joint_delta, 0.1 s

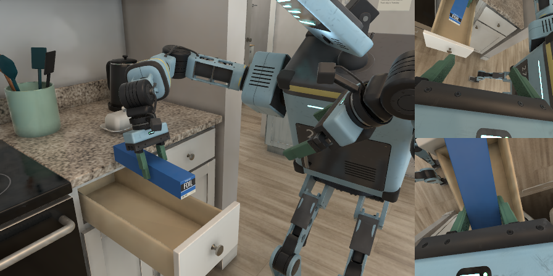R joints -30 116 57 99 -65 74 -57, 509 -356 921, 2 27 -96, 99 -10 -1, 49. L joints 109 25 -45 94 -63 90 -9, 463 24 1111, -30 -74 -61, -93 7 37, 110. Torso joints 358. Camera 1008 211 1328, -73 -57 -39, -62 79 1

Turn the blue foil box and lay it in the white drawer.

R448515482488493447429490
